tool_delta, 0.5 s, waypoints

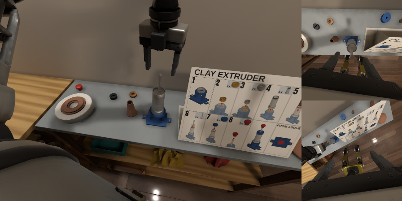R 222 -35 211, 0 100 0, 91 0 -41, 110. L 30 216 324, 0 100 0, 93 0 -37, 72. Base. Head 24 49. Camera 503, 0 75 66, 100 0 0

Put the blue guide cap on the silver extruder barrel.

L500500490500500485500 B500500499
